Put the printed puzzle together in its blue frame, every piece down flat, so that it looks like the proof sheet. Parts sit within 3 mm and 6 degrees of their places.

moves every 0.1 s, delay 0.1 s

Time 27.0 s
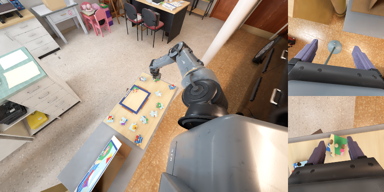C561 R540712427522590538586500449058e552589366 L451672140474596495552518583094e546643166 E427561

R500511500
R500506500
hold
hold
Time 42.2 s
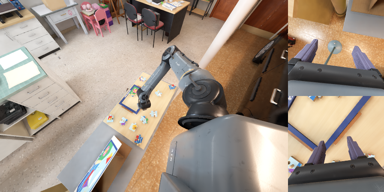C561 R499704334490593535596500528058e539596363 L451672140474596495552518583094e546643165 E427561

R507511451500505500500e467536476
R506512460500505500500
R504510473
R503507486500502499500
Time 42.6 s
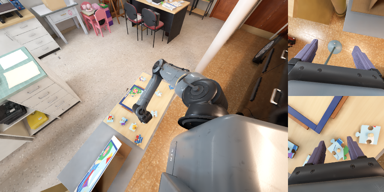C561 R502709314492593535598501522058e528610354 L450672140474596495552519583094e546643165 E427561

hold
hold
hold
hold
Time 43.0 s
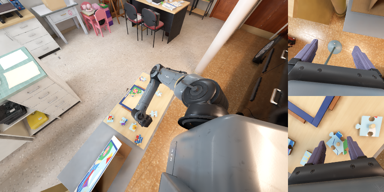C561 R503710312493593535598500520058e527611352 L451672140474596495552518583094e546643166 E427561

R502507501500500500466
R503514501
R503514501
R500510500
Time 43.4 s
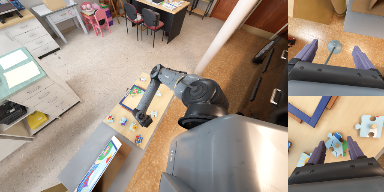C561 R503714313493593535598500520047e528612352 L451672140474596495552518583094e546643166 E427561

R500506500
hold
hold
R500500500500500500476
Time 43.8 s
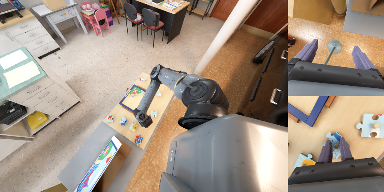C561 R503716313493593535598500520024e528612352 L451672140474596495552518583094e546643166 E427561

hold
hold
hold
R500499500
R500493500
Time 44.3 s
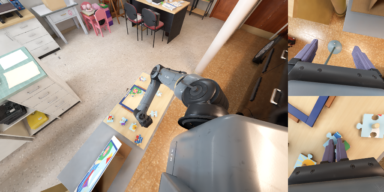C561 R503716313493593535598500520010e528612352 L451672140474596495552518583094e546643166 E427561

R499486500500499500500
R498479503500497500500
R498476507500495500500
R496480513500490500500
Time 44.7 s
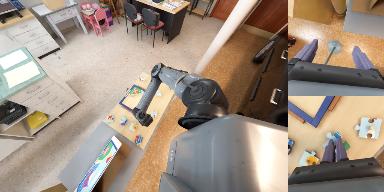C561 R503707314491593535597500525010e529609355 L451672140474596495552518583094e546643166 E427561

R494488517500485500500
R493494520500483500500
R492498520500482500500
R491499520500481500500
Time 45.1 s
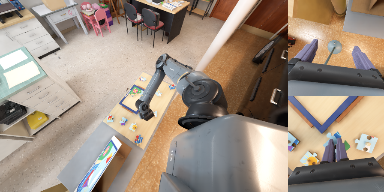C561 R500704322484593532588499547010e537597363 L451672140474596495552518583094e546643166 E427561

R491499521500481500500
R492499522499481501500
R492500522499481501500
R492500521500481500500
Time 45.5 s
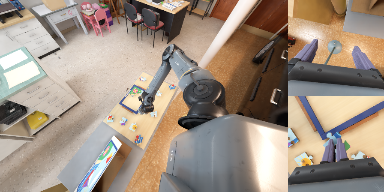C561 R496704331475594525571500571010e546587367 L451672140474596495552518583094e546643166 E427561

R491500520500481500500
R492500521500482500500
R493500521500482500500
R493500521500481501500
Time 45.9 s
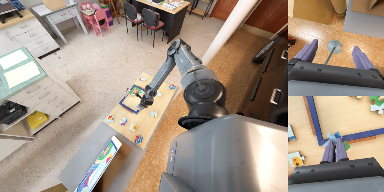C561 R493704340469594518549500587010e552582368 L451672140474596495552518583094e546643166 E427561

R493500521500481500500
R493500521500481500500
R492499520500482500500
R493499520500482500500
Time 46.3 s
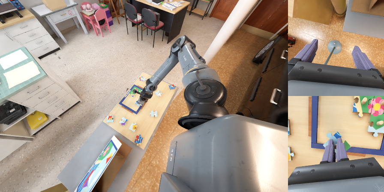C561 R489704349465593508522500598010e555579369 L451672140474596495552518583094e546643166 E427561

R493500520500482500500
R493500520500482500500
R493500521500481500500
R493500521500481500500
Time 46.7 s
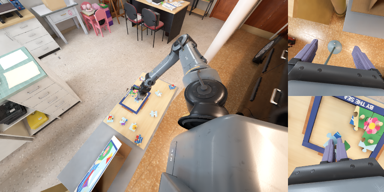C561 R487704359464593498493500600010e556578369 L451672140474596495552518583094e546643166 E427561

R494500520500482500500e491498501
R493502520500482500500
R493505520500483500500
R496511515500486499500
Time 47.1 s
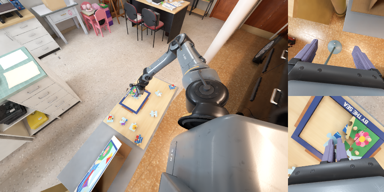C561 R483705367466593488466500594010e551578369 L451672140474596495552518583094e546643165 E427561

R498514510500490499500
R499513506500494500500
R499510503
R500506501
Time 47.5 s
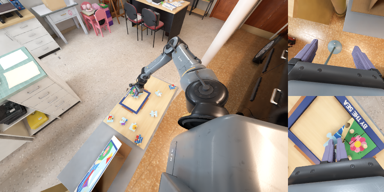C561 R483710371468593484457500590010e545582368 L451672140474596495552518583094e546643165 E427561

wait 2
R500499500
hold
R500503499
R500506499
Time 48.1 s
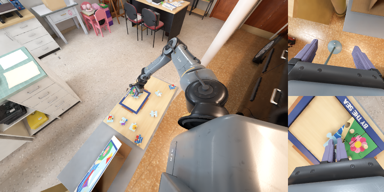C561 R483711370468593484457500590010e545582368 L451672140474596495552518583094e546643165 E427561

R499506499
R499505500
R500506500
R501507500
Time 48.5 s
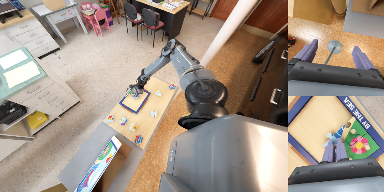C561 R483714370468593484457500590010e543584368 L451672140474596495552518583094e546643165 E427561

hold
R500501500
hold
hold
R500501500501499500511
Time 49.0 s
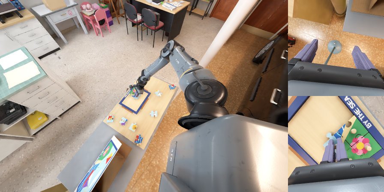C561 R483715370468593484457501590010e543585367 L451672140474596495552518583094e546643165 E427561

hold
hold
hold
hold
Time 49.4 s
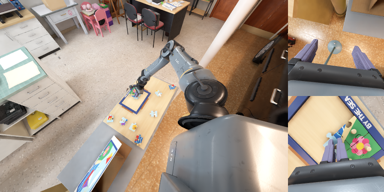C561 R483715370468593484456500590021e543585367 L451672140474596495552518583094e546643165 E427561

hold
R500496500500501500537
R500490500
R500484497500499500500
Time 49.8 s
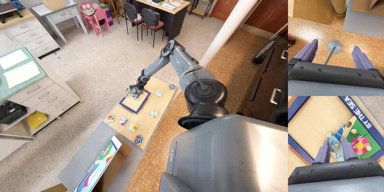C561 R483713370468593485457500590049e544583368 L451672140474596495552518583094e546643165 E427561

R501478490500497500500
R502479479500493500500
R503485465500488500500
R503493455499485500500
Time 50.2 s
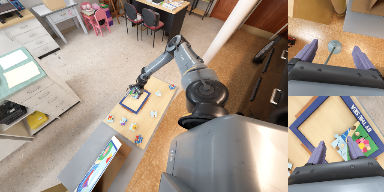C561 R484705361470593482447500585058e549578369 L451672140474596495552518583094e546643165 E427561

R503497451499484500500
R504500450500483500500
R504500449500483500500
R505500449500483500500
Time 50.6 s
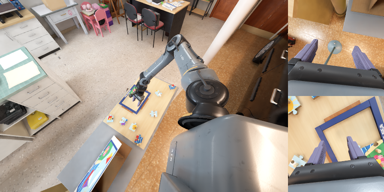C561 R485704339475593474428500569058e547579369 L451672140474596495552518583094e546643165 E427561

R504500449500483500500
R504500449499483500500
R504500449499483500500
R505500450500483500500
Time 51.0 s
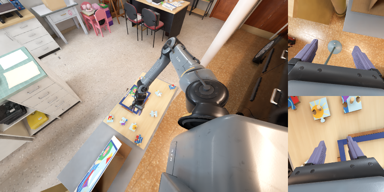C561 R487704317482593468412500548058e540582368 L451672140474596495552518583094e546643165 E427561

R504500450500483500500
R504500450500483499500
R504500450500483500500
R504501450499483500500e463512485
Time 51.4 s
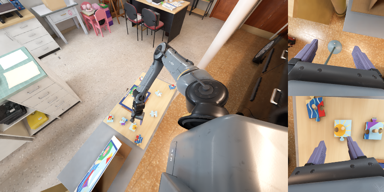C561 R489704294491593465403499524058e528588364 L451672140474596495552518583094e546643165 E427561

R505503450499483500500
R504506452500483500500
R504511454500484500500
R503512461500487500500
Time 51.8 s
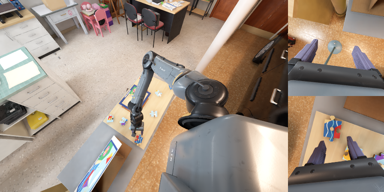C561 R491707273500593463400500498058e511595354 L451672140474596495552518583094e546643165 E427561

R502509474500491500500
R502505487500495500500
R500503496
hold
